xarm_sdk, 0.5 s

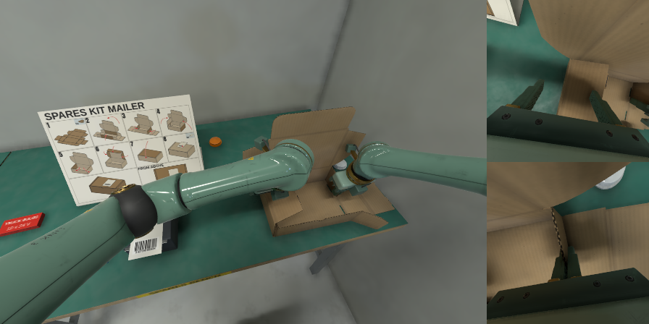R 528 -312 826, 22 6 -97, 25 -97 0, 2. L 470 -69 927, 41 6 -91, 22 -97 4, 88. Base. Head 0 47. Camera 143 0 1380, 68 0 -73, 0 -100 0
right.set_servo_cartesian([527.8, -312.0, 825.8, 179.9, -13.4, 14.4])
right.set_gripper_position(19)
left.set_servo_cartesian([469.6, -68.7, 926.7, 177.5, -24.6, 13.7])
left.set_gripper_position(680)
base.move(0.0, 0.0, 0.0)
head.move(0.1, 46.9)

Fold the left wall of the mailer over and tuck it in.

right.set_servo_cartesian([526.3, -310.3, 822.3, 180.0, -12.6, 14.9])
right.set_gripper_position(0)
left.set_servo_cartesian([470.3, -73.1, 867.6, 180.3, -24.8, 12.9])
left.set_gripper_position(850)
head.move(0.0, 47.0)
